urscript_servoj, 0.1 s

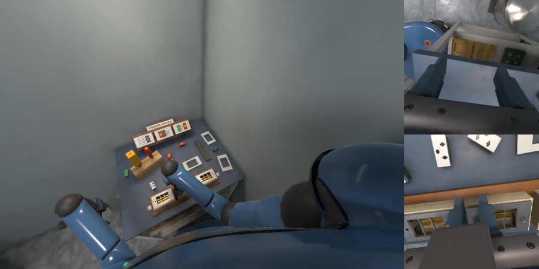R joints -40 8 99 -3 -101 26, 414 48 77, 11 3 -99, 22 -98 -1, 23. L joints 35 -4 117 0 -113 -115, 341 400 94, 0 0 -100, 99 17 0, 72. Torso joints 750. Base. Camera 103 -21 851, 60 -18 -78, -28 -96 0
servoj([-0.6902, 0.1431, 1.7283, -0.0450, -1.7701, 0.4610]) # right
rq_move(193) # right
servoj([0.6171, -0.0697, 2.0336, 0.0032, -1.9638, -2.0148]) # left
rq_move(59) # left
set_torso([0.750])
set_base([0.000, 0.000, 0.0000])

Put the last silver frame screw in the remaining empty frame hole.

servoj([-0.5735, 0.1774, 1.6776, -0.0321, -1.7619, 0.3477]) # right
